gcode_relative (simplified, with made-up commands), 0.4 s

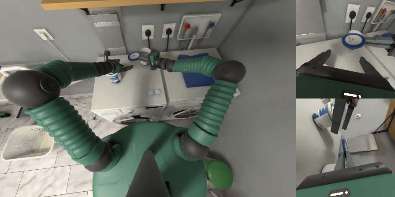R 676 -10 181, 64 71 -29, 20 21 96, 8. L 648 112 162, 67 -46 -59, -57 -82 -1, 110. Base. Camera 93 -6 736, 40 -4 -91, -10 -99 0

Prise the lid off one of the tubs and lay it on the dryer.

T1 G91 G1 X-12.6 Y24.1 Z-79.0 A-3.5 B2.9 C-4.0 S0.2
T2 G91 G1 X-49.3 Y73.0 Z7.9 A0.3 B1.0 C0.2 S110.0
